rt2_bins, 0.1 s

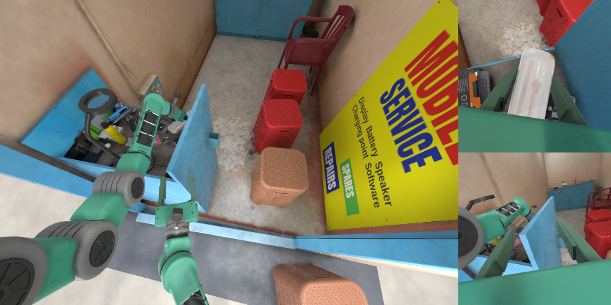R 267 284 264, 63 77 1, 77 -63 0, 78. L 550 619 57, 58 0 -82, 0 -100 0, 62. Base. Camera 248 43 757, 35 32 -88, 67 -75 0

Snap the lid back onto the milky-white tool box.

0 128 128 128 128 128 128 64 128 128 122 128 128 128 131 128 128 128
